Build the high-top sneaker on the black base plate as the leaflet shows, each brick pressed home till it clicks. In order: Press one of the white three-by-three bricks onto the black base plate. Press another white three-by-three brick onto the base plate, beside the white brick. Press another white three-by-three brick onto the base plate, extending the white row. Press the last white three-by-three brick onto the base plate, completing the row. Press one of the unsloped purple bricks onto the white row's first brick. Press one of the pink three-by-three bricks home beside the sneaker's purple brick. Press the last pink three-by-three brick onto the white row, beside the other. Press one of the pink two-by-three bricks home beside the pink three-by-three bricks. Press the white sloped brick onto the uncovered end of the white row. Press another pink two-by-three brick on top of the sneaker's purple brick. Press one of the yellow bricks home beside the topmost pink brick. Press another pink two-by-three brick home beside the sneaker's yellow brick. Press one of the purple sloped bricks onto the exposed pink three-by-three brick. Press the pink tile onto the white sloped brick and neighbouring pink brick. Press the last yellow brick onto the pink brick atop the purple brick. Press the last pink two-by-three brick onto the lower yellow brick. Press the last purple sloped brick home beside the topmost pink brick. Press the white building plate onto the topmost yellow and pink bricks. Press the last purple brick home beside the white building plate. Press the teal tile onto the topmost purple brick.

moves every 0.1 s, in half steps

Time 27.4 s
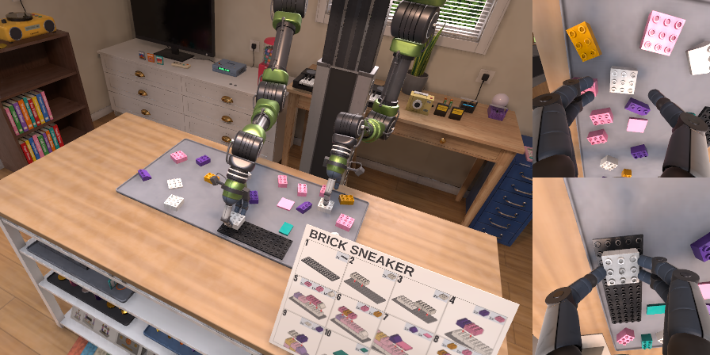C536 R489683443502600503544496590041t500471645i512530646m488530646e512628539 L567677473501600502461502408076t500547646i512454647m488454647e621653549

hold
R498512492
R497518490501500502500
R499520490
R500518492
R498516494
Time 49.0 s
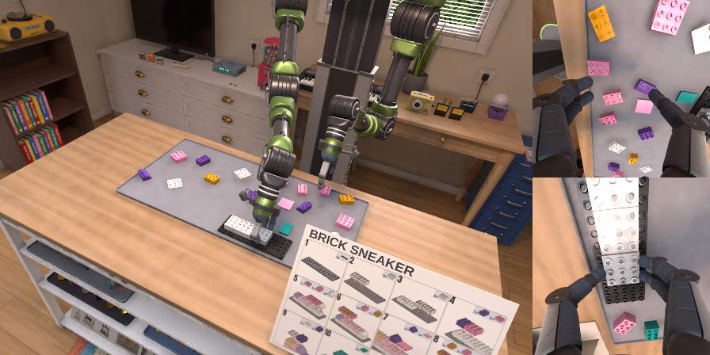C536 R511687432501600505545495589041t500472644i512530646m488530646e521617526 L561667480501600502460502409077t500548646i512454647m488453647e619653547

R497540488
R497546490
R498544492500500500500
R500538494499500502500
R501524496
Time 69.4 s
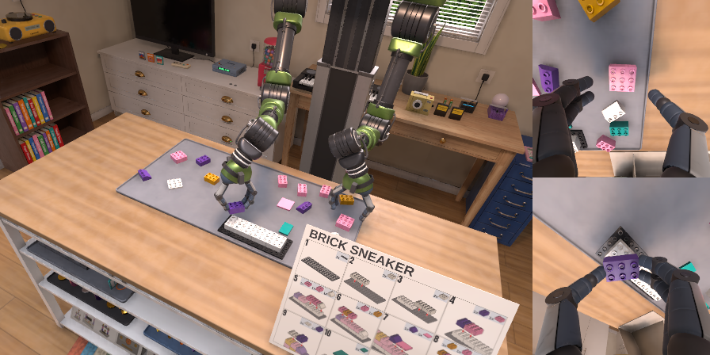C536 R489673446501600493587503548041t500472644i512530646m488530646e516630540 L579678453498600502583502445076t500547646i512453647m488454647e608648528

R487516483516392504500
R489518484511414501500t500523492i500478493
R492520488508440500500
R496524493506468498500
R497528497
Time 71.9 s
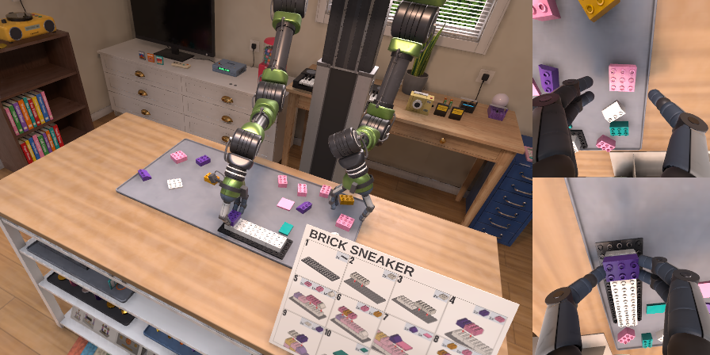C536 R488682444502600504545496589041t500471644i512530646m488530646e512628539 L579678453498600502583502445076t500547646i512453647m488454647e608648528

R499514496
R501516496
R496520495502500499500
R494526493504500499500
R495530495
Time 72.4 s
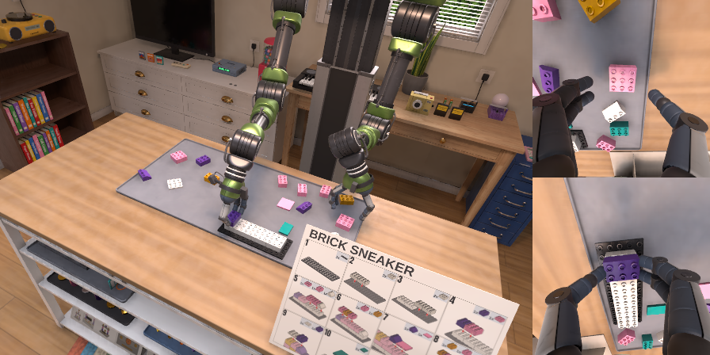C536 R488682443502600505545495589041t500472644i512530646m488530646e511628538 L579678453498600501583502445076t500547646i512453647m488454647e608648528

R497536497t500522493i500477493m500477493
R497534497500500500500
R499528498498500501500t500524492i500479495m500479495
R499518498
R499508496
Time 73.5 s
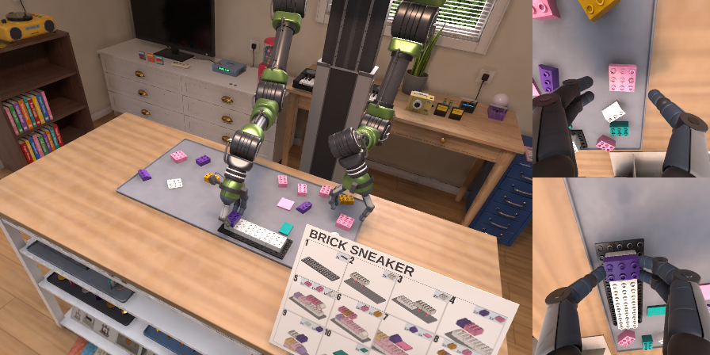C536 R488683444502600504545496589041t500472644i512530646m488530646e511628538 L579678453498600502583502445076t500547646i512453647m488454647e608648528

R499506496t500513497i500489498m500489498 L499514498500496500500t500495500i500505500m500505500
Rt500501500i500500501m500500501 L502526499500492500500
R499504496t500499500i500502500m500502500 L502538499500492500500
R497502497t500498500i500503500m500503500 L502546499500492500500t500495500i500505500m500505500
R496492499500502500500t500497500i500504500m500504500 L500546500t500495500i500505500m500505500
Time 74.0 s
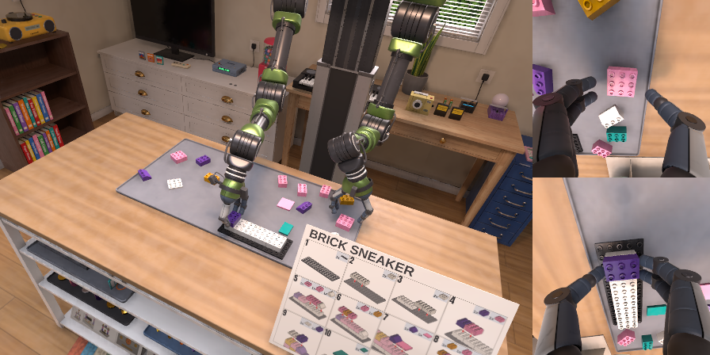C536 R488683444502600504545496589046t500469645i512532646m488532647e511628539 L579683453498600501585502448067t500542646i512458647m488459647e609649529

R491482507500506500500t500491500i500508500m500508500 L500544500t500499500i500500499m500500499
R479472522500514500500t500483500i500513500m500513500 L498534499t500493499i500505499m500505499
R470470535500522500500t500486501 L498524499t500498500i500502500m500502500
R469476538500524500500 L498514499t500493499i500506500m500506500
R475482530500520500500 Lt500501500i500500501m500500501
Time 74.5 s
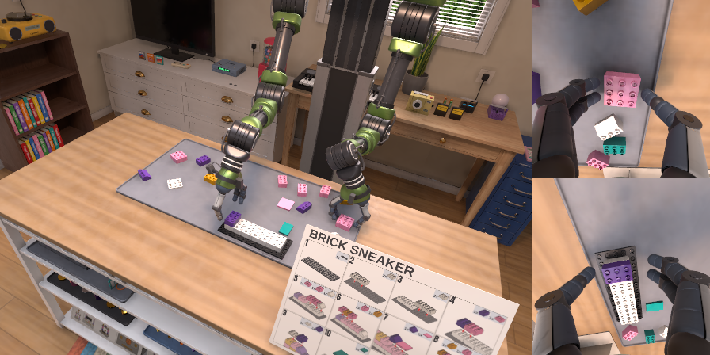C536 R484677449502600503554496584074t500454645i512545647m488545647e511631542 L579689454498600501586502449056t500536645i512463646m488464646e610649530

R484494517502514499500t500499500 Lm500499500
hold
hold
R497504497
hold
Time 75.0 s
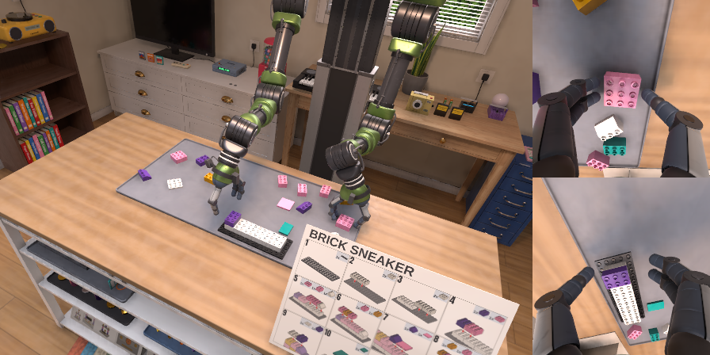C536 R482676452502600504559496581076t500453646i512546646m488546646e511632544 L579689454498600501586502449057t500537645i512463647m488463646e610649530

hold
R490496509500506500500 Lt500492500i500509499m500508500
R479490522500514500500 Lt500488500i500512499m500512500
R459486553500534500500 Lt500488500i500512499m500512500
R439488581500550500500 Lt500498500i500502500m500501500
R424490606500566500500 L495490497t500490497i500508498m500507498
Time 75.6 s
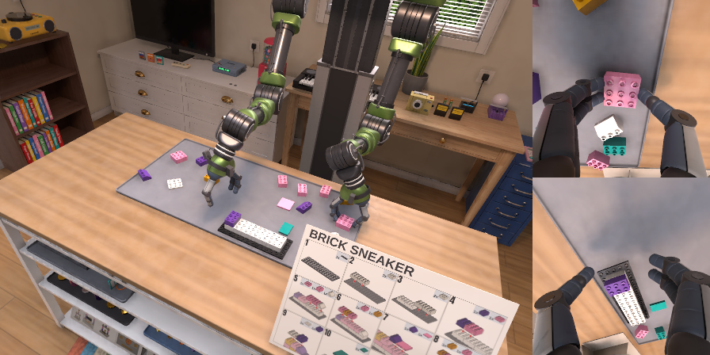C536 R477673459503600503570496571076t500453646i512546646m488546646e510635548 L579689454498600501586502449044t500531646i512470647m488470647e610649530

R413494622501576502500 L489472497500504500500t500480493i500516496m500515496
R409498629501582502500 L466446491500518500500t500475490i500520494m500519494
R408502631501584502500 L440426486500534500500t500477491
R405504630502586501500 L407424480500552500500t500476492i500522494m500521494
R407506629502588501500 L382434477501566502500
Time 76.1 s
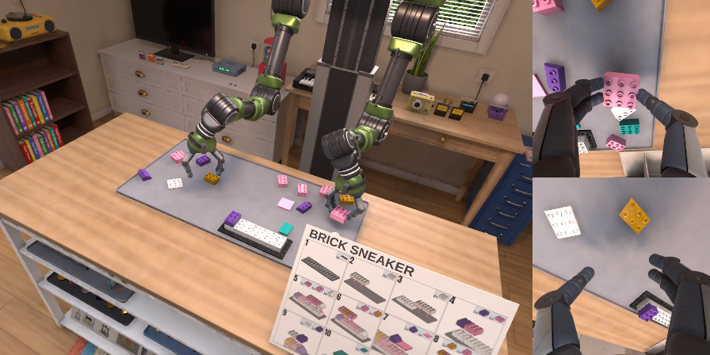C536 R461671483503600500596497528076t500453646i512546646m488546646e507642561 L573679452498600501580502440041t500528644i512470646m488470646e605647527

R407508629502588501500 L364450475501576502500
R407512629502590501500 L355464472501578502500
R407514629502590501500 L353476472500580500500
R409516627502590501500 L351486471500578500500
R415520621502586501500 L349494471501578502500
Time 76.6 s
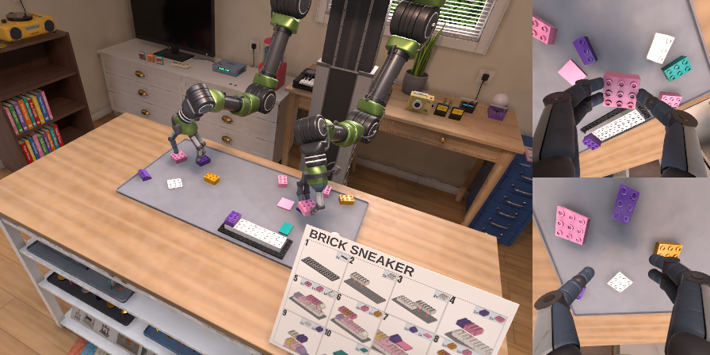C536 R440673513503600498591497459076t500453646i512546646m488546646e502645570 L542669447500600503532503405041t500528644i512470647m488470646e592640519

R422524609502578501500 L349500471501578502500
R440526583502560499500 L349506471501576502500
R459526555502542499500 L349510471501574502500
R477518529 L355518472501570502500
R491512511502510501500 L368524472499564504500
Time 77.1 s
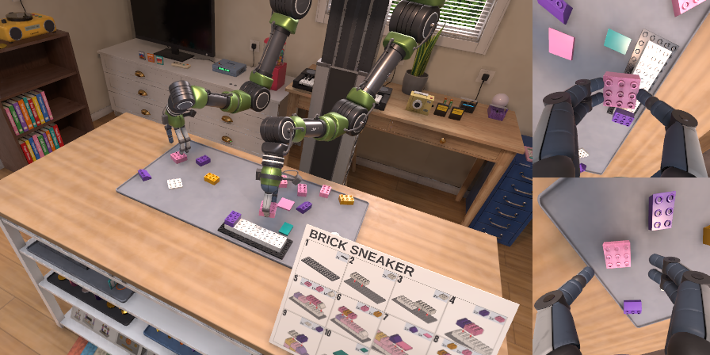C536 R428677530502600498567497426076t500453646i512546646m488546646e497645573 L511669442502600504478504402041t500528644i512470647m488470646e576628511

L399528478499550504500
L431530484499532504500
L464532489501516502500
L483532492
L494526493
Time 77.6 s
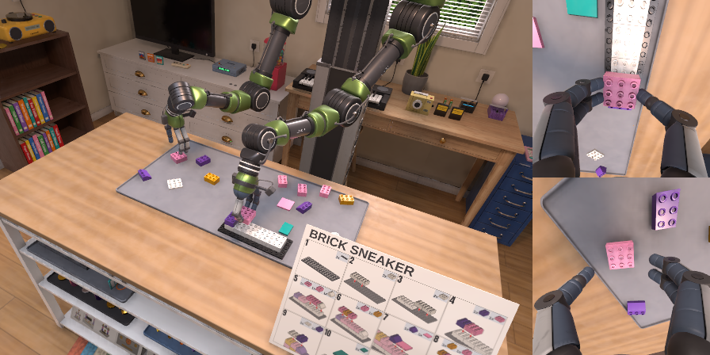C536 R427678531501600498566498425076t500453646i512546646m488546646e497645574 L497674440502600503456504410041t500528644i512470647m488470646e569618506

L496522495
L498514494499500502500
L498510494
hold
hold
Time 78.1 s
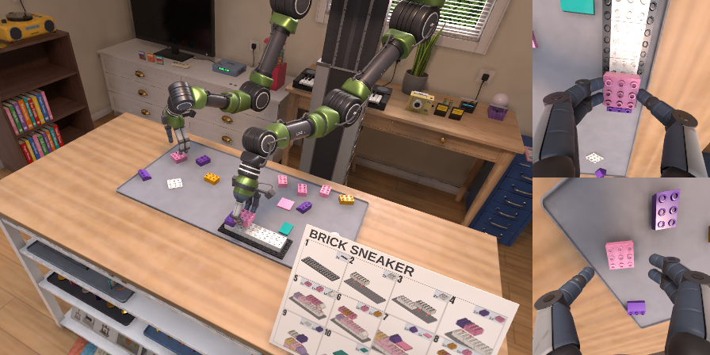C536 R427678531501600498566498425076t500453646i512546646m488546646e497645574 L497676440501600503456503410041t500528644i512470647m488470646e569619506

hold
hold
hold
R501502498
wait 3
L496512493501500498500
L496520493503502495500
L494528493
L494530493
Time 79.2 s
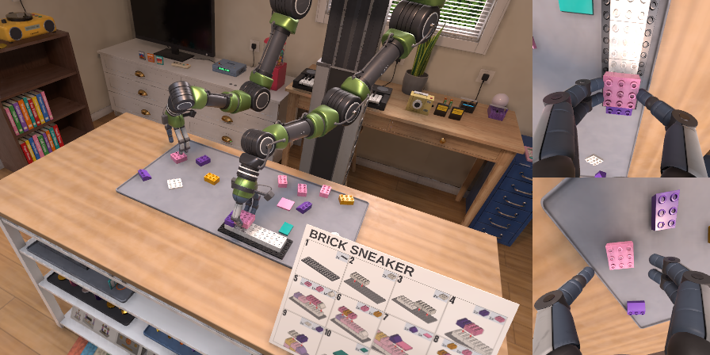C536 R428678531501600498566498425076t500453646i512546646m488546646e497645574 L497678439503600504455505411041t500528644i512470647m488470646e568617505

L494526493
L494522493
L496518495
L496516495t500477493i500523493m500522494
L497514497
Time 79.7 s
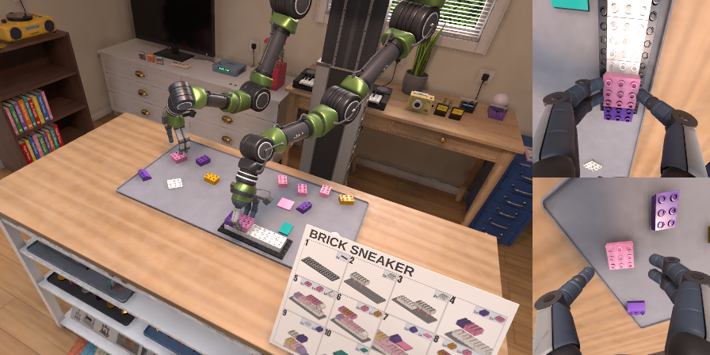C536 R428678531501600498566498425076t500453646i512546646m488546646e497645574 L497682439503600504455505411041t500528644i512470646m488470646e567616505

L497518497
L496524493502500499500
L495532489
L495540489
L495546491t500476492i500521495m500521495
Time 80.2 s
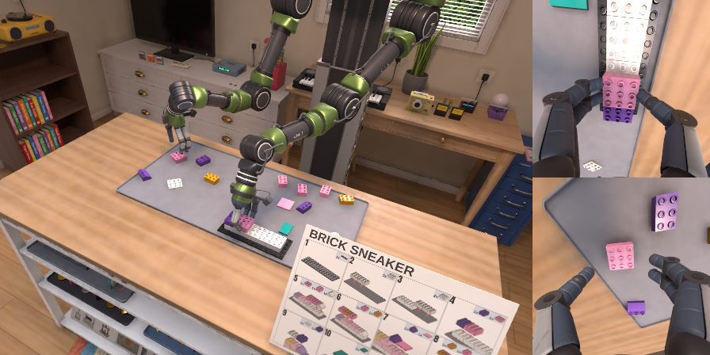C536 R428677531501600498566498425076t500453646i512546646m488546646e497644574 L496682439503600504455505411041t500528644i512470646m488470646e566613504

L498546492
L498538494500500500500
L499522496
L499508496
L499506496
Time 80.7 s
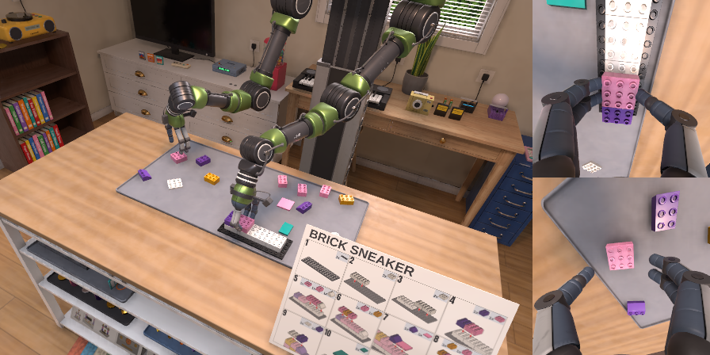C536 R428678531501600498566498425076t500453646i512546646m488546646e497644573 L496683439503600504455505411041t500527643i512469646m488469646e566614504

hold
hold
hold
hold
hold
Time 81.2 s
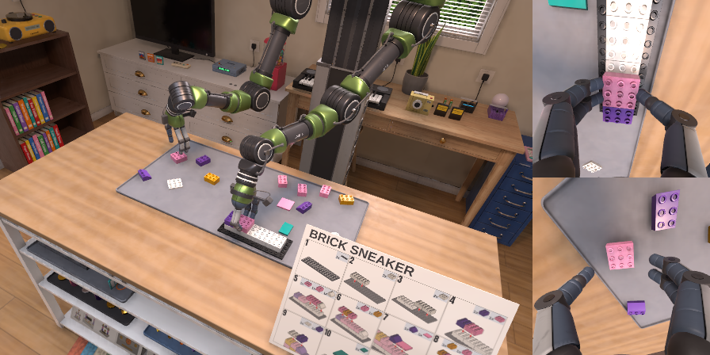C536 R428677531501600498566498425076t500453646i512546646m488546646e497645574 L496683439503600504455505411041t500528644i512469647m488469647e567615505

R501514496t500505500i500495500m500495500 Lt500488497i500511498m500511498
R501526498 L496506495t500499500i500500501m500500501
R501540498t500505500i500495500m500495500 Lt500501500i500499500m500499500
R501546498t500505500i500495500m500495500 L498502494t500502500i500497500m500497500
R501548498t500501500i500499500m500499500 L507488494500496500500t500503499i500496499m500496499
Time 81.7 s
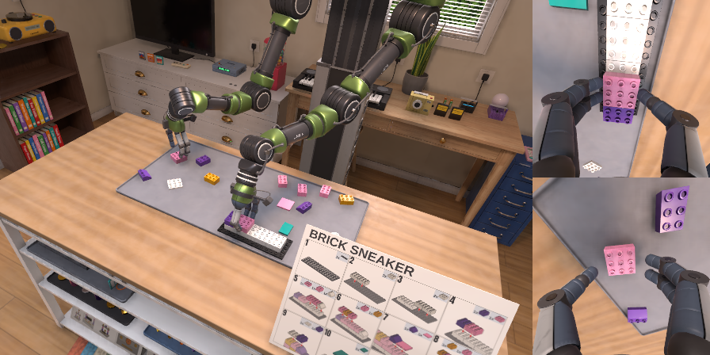C536 R428682531502600498566498425066t500458646i512541646m488541647e498645574 L496683439503600504455505411046t500530644i512467647m488467647e567616505

R499544498t500507499i500494500m500494500 L519472493500492500500t500508500i500492499m500492499
R501536498t500503500i500497500m500497500 L533466493500488500500t500518501i500487500m500487500
R499524498t500508499i500493499m500493499 L539470491500486500500t500515501m500489500
R501514498t500500501i500499500m500499500 L531484491500488500500t500510501
Rt500499500 L517494493
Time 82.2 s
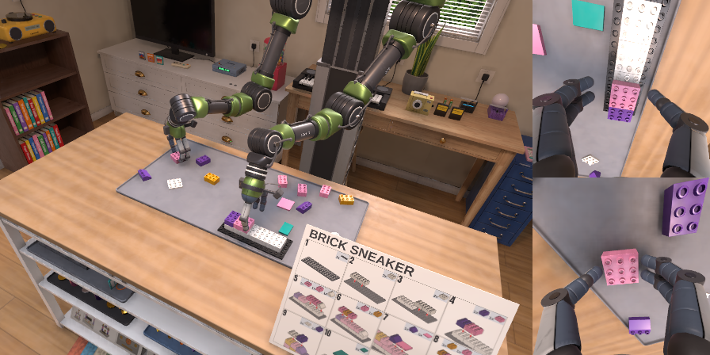C536 R428689531501600498566498425054t500464645i512535646m488535646e499646575 L503676439503600503462504407075t500547645i512454647m488454647e572621507

R499506496
hold
Ri500501500m500501500
hold
Rt500508500i500492500m500492500 L505500495502498499500
Rt500512500i500488500m500488500 L518490491500492500500
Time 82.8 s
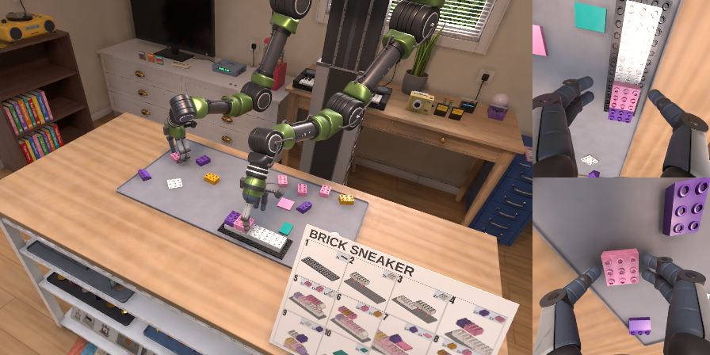C536 R428689531501600498566498425056t500463645i512536646m488536647e499646575 L504676439503600504463505407076t500548645i512454647m488454647e572622507

Rt500512500i500488500m500488500 L548482487500482500500
Rt500502500i500498500m500498500 L587476484500468500500
R503494495500498500500t500511497i500492498m500492498 L623474480500454500500
R504478493500496500500t500521492i500485495m500485495 L649474477500444500500
R518456474500486500500t500526490i500481494m500481494 L663478476500436500500
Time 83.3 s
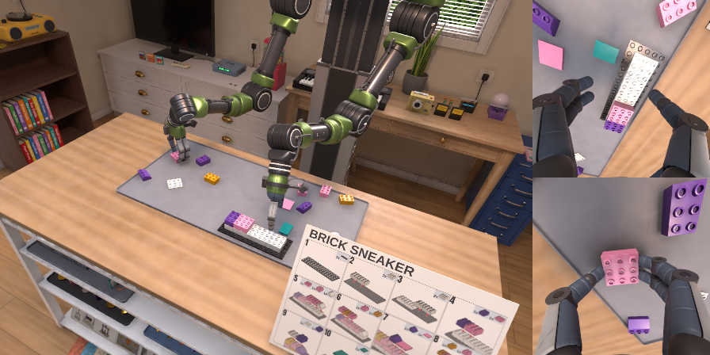C536 R428688531502600498567498425042t500470645i512530647m488530647e499646575 L522670436501600504486504401076t500548645i512454647m488454647e582630509

R538436450500470500500t500524491m500481494 L670482476500432500500
R563428420500452500500t500524492i500478494m500478494 L670484476499430498500
R583434396500436500500 L672488475499430498500
R595448380502426499500 L672490475499428498500
R602460372501422498500 L672494475499428498500
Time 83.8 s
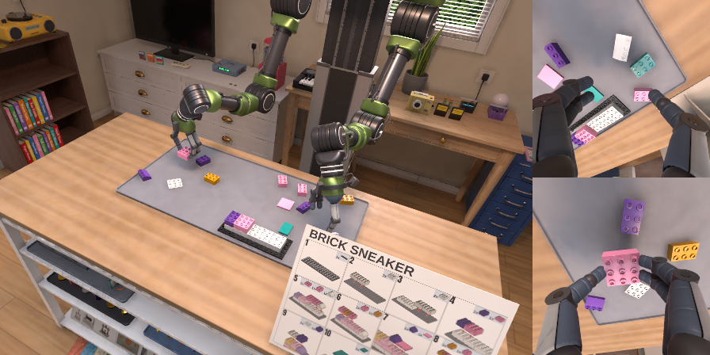C536 R441674515502600499588498452041t500472644i512530646m488530646e503645571 L557666432499600503535503406076t500548645i512454647m488454647e596638511

R605470369499420498500 L666498477499428498500
R606480367499420498500 L658502477499430496500
R608486366498420499500 L632508482499440496500
R608490366499420498500 L598514485499456498500
R608494364499422498500 L557518490501474498500
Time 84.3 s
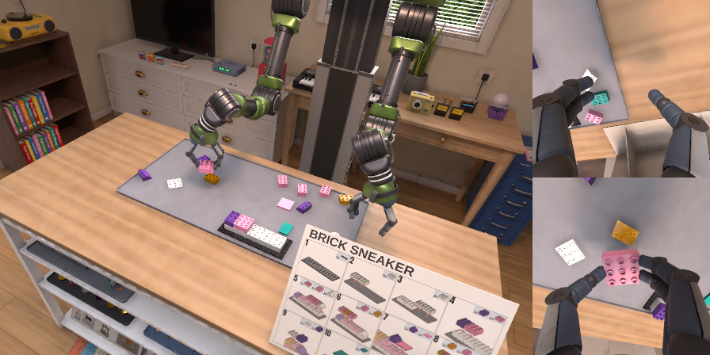C536 R461669491503600501600497502041t500472644i512530646m488530646e509643561 L586665428498600501571502429076t500548645i512454647m488454647e606641511

R606498365499424498500 L527514493
R608502364498424499500
R608506364498426499500
R608508364498426499500 L499504498
R607512362498428499500
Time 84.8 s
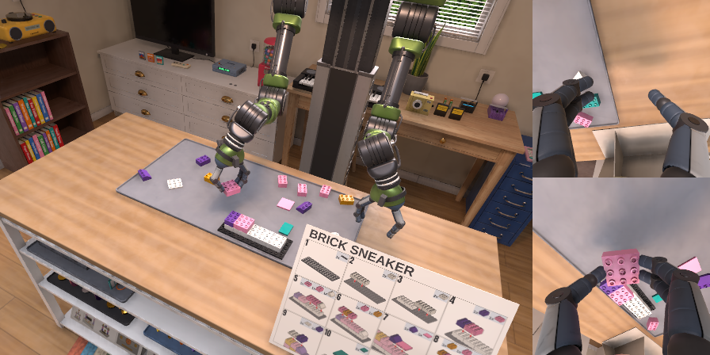C536 R484668463502600503584497554041t500472644i512530646m488530646e514636548 L591667428499600502576502435076t500548645i512454647m488454647e607641511

R604516367498432499500
R600520373498438499500
R584524392499448498500 L497504497
R561526419499462498500
R536528451498476499500
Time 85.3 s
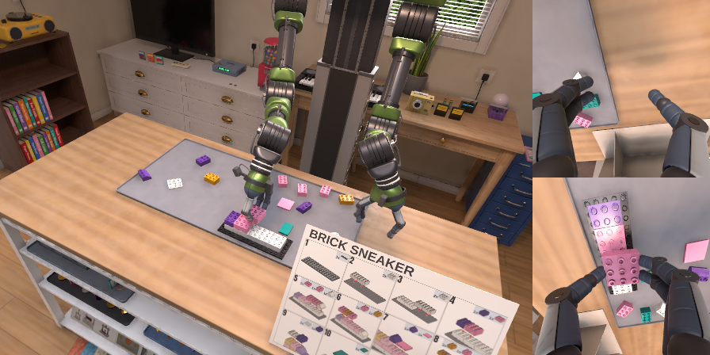C536 R505671438501600504551496586041t500472644i512530646m488530646e519624533 L591667428499600502576502435076t500548645i512454647m488454647e607641511

R514530475
R503530489
R496524495499500498500
R496518495
hold
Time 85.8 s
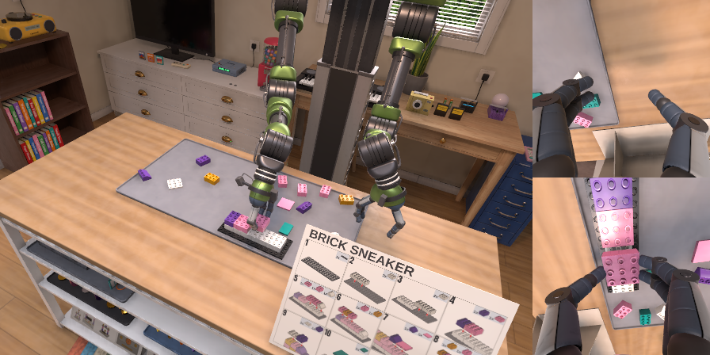C536 R508675434501600503545497589041t500472644i512530646m488530646e520622531 L591667428499600502576502435076t500548645i512454647m488454647e607641511

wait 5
L498502499
hold
hold
hold
R496514495
R494526493500502500500
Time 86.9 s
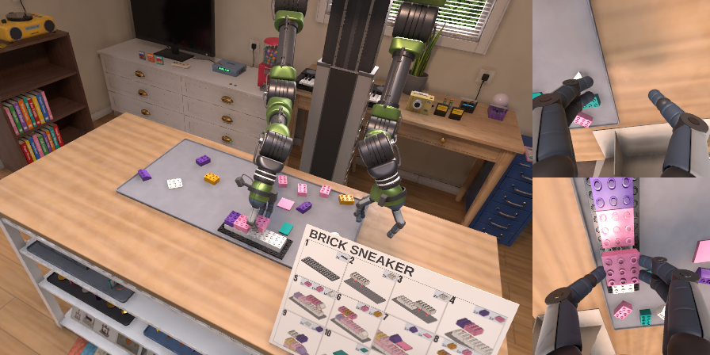C536 R508676434501600503545497589041t500472644i512530646m488530646e520622531 L591667428499600502576502435076t500548645i512454647m488454647e607641511

R492532494
R492532494
R495526495
R496522495
R497518497
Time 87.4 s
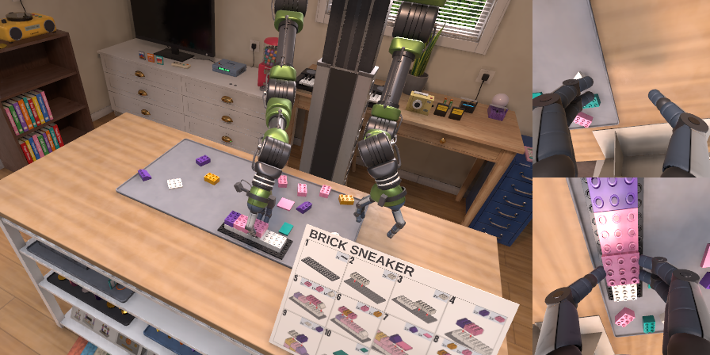C536 R507681434501600503546497589041t500472644i512530646m488530646e520622531 L591667428499600502576502435076t500548645i512454647m488454647e607641511

R497516497
R497514497
R498516499
R496524495502500499500
R495532491504500499500
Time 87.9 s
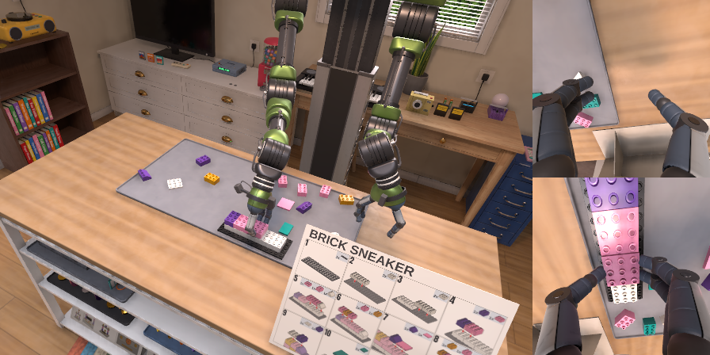C536 R507682434501600503546497589041t500472644i512530646m488530646e520622531 L591667428499600502576502435076t500548645i512454647m488454647e607641511

R496538493
R496544495t500522493i500477493m500477493
R497544497500500500500t500523492i500478494m500478494
R497536497498500501500
R498522499
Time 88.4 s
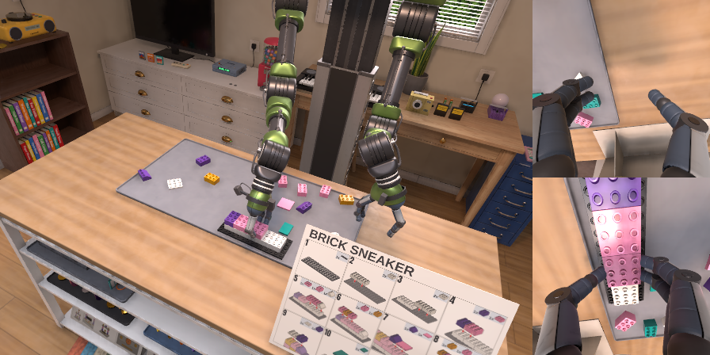C536 R507683434501600503545496589041t500473644i512531646m488531646e519620529 L591667428499600501576502435076t500548645i512454647m488454647e607641511

R498508499
R499504498502500499500
hold
hold
hold
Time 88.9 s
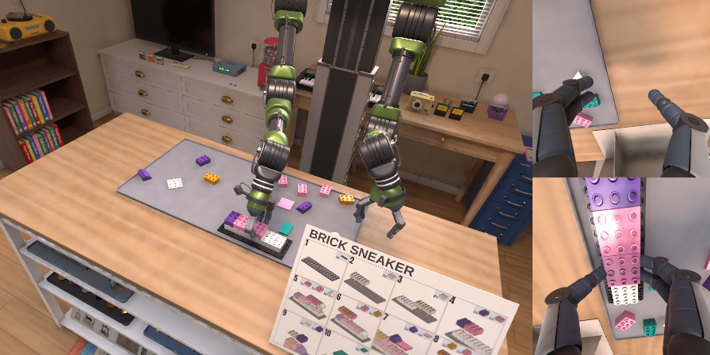C536 R507683434502600504545496589041t500473644i512531646m488531646e519621531 L591667427499600502576502435076t500548645i512454647m488454647e607641511

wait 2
Rt500512497i500489498m500489498
R496504495t500501500i500500501m500500501
Rt500499500i500502500m500502500
R497500497t500498500i500503500m500503500
R500488500t500497500i500503500m500503500
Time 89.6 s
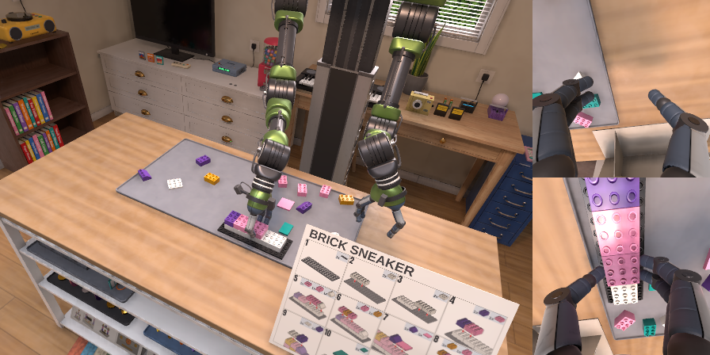C536 R507683434502600503545496589045t500470644i512532647m488532647e520622531 L591667428499600502576502435076t500548645i512454647m488454647e607641511

R507472509500498500500t500491500i500508500m500508500
R527456538500494500500t500482501i500513500m500513500
R550448569500488500500t500484501
R572454603500482500500t500490501
R584466624500480500500t500497500
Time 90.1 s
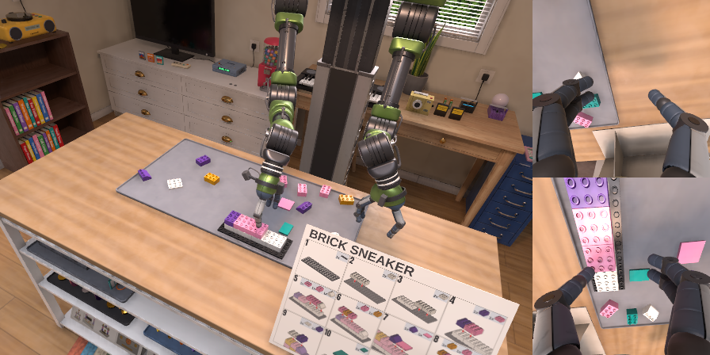C536 R514674444501600503541497591076t500452645i512545647m488545647e523631541 L591667428499600502576502435076t500548645i512454647m488454647e607641511

R592484636500476500500
R595496642502474499500
R595506642502472499500
R595514640502470499500
R591522633502470499500
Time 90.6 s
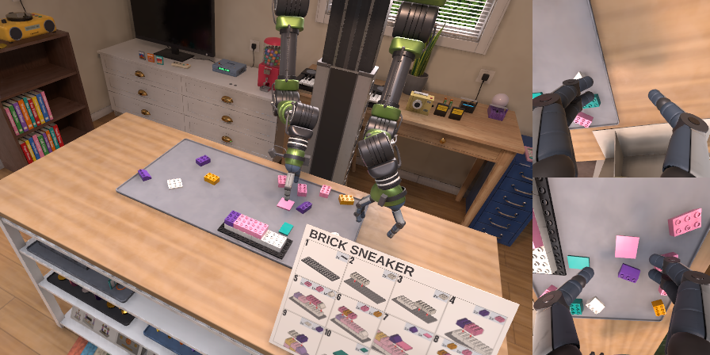C536 R534672473500600502523498597077t500452645i512546646m488546646e528647567 L591667428499600502576502435076t500548645i512454647m488454647e607641511

R581530621502472499500
R561534593502478499500
R540534562502484499500
R521524530
hold
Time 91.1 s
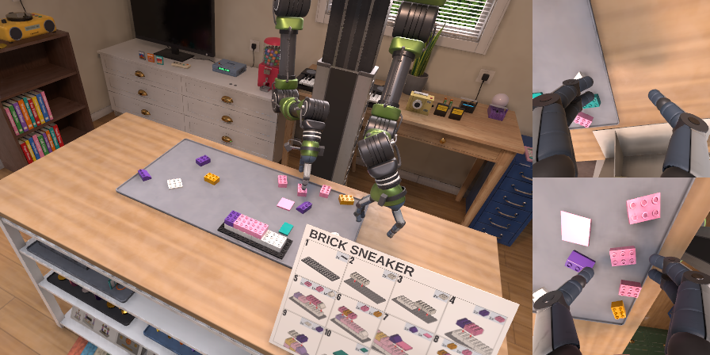C536 R546676491499600502509498600077t500452645i512546646m488546646e529651584 L591667428499600502576502435076t500548645i512454647m488454647e607641511

R500508500
R498506499501500498500
hold
hold
hold
